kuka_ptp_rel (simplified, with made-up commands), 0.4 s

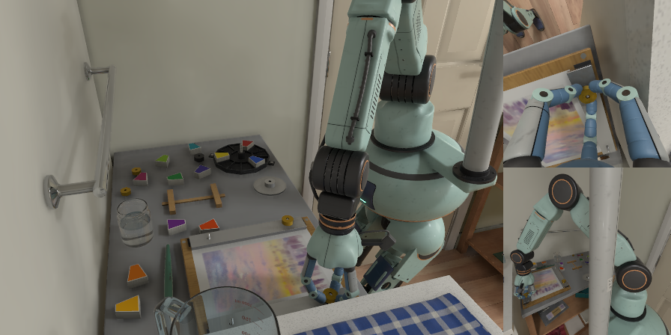R joints -45 35 106 -2 29 3, 328 374 860, 0 10 -99, 73 68 7, 19, tips 0 -16 145, 17 2 145, -11 15 144. Torso joints 275. Base. Camera 598 806 1425, -23 -83 -51, -96 26 0

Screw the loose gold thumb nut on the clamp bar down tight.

PTP_REL {A1 -0.12, A2 0.04, A3 0.12, A4 -0.58, A5 -0.32, A6 -8.68}
GRIP(23.0)
SET_thumb({thumb_x -2.0, thumb_y -31.6, thumb_z 18.4})
SET_index({index_x 46.8, index_y -0.5, index_z 31.1})
SET_middle({middle_x -24.9, middle_y 42.6, middle_z 32.1})
